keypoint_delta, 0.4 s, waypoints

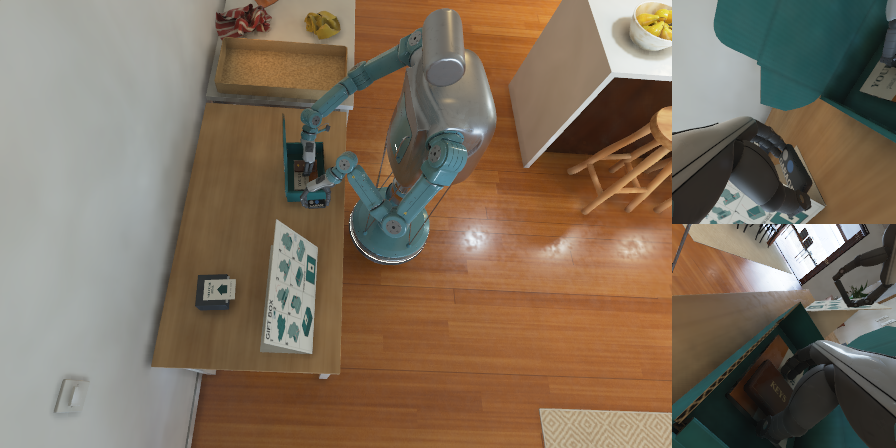R -40 1513 953, -21 98 -2, 6 -1 -100, 71, tips 15 4 124, 21 90 125, 4 90 125. L 10 1374 697, 1 91 -41, 100 1 7, 64, tips 15 -6 124, 21 -86 125, 5 -86 126. Base. Camera 1544, 6 91 41, 100 -6 0

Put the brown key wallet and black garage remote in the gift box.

R500452500500500505500500495t500500500i500500500m500500500 L494506520485500499515500501t501474497i500516499m499512498 B500500500
